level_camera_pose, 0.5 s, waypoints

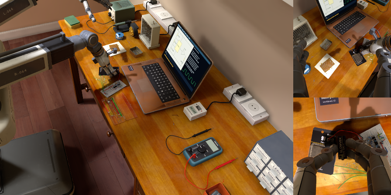R -118 965 1040, 38 91 14, 32 1 -95, 12, tips 0 -15 145, 12 14 147, -12 14 146. L -179 731 1214, 72 61 -32, -41 0 -91, 126, tips 0 75 145, 12 -74 147, -12 -74 147. Camera 1004, 5 74 67, 100 -6 0
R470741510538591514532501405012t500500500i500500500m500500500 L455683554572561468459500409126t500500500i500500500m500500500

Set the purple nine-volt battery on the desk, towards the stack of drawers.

R480733489539591511526501404000t500510496i500494498m500494498
